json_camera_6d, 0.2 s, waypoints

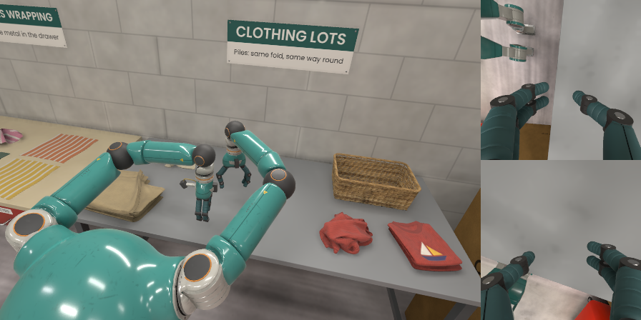R -28 95 1130, -4 86 52, 96 -11 24, 76, tips 0 -47 145, 12 46 147, -12 46 146. L -122 185 988, -4 85 53, 16 -52 84, 34, tips 0 26 145, 12 -25 147, -12 -25 147. Base. Camera 828, 4 -85 -52
{"right": {"position": [-0.028, 0.095, 1.130], "rotation": [-0.264, -0.506, 0.822, 0.964, -0.106, 0.244], "gripper": 0.076, "thumb": [0.000, -0.047, 0.145], "index": [0.012, 0.046, 0.147], "middle": [-0.012, 0.046, 0.146]}, "left": {"position": [-0.122, 0.185, 0.988], "rotation": [-0.987, -0.118, 0.113, 0.158, -0.515, 0.842], "gripper": 0.034, "thumb": [0.000, 0.026, 0.145], "index": [0.012, -0.025, 0.147], "middle": [-0.012, -0.025, 0.147]}, "base": [0.000, 0.000, 0.000]}

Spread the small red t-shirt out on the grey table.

{"right": {"position": [-0.028, 0.095, 1.129], "rotation": [-0.264, -0.505, 0.822, 0.964, -0.106, 0.244], "gripper": 0.077, "thumb": [0.000, -0.048, 0.145], "index": [0.012, 0.047, 0.146], "middle": [-0.012, 0.046, 0.146]}, "left": {"position": [-0.122, 0.185, 0.988], "rotation": [-0.987, -0.118, 0.113, 0.158, -0.515, 0.842], "gripper": 0.035, "thumb": [0.000, 0.027, 0.146], "index": [0.012, -0.025, 0.146], "middle": [-0.012, -0.026, 0.147]}, "base": [0.011, -0.036, -0.005]}
